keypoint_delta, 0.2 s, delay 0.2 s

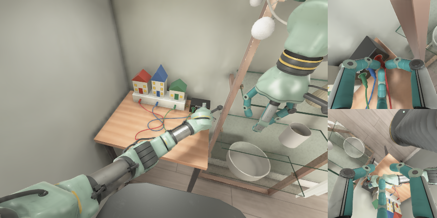R 255 281 254, 1 100 0, -100 1 7, 41, tips 0 -28 146, 26 13 146, -25 13 147. L 237 572 569, 34 56 76, 83 19 -52, 13, tips 0 16 132, 12 -7 133, -11 -8 133. Base. Head 12 43. Camera 611, 0 69 73, 100 0 0

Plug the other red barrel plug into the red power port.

R500500500505500500496500500t500499500i499500500m499501500 L499497495507501496492498505t500503500i503498500m492499500 B500500500
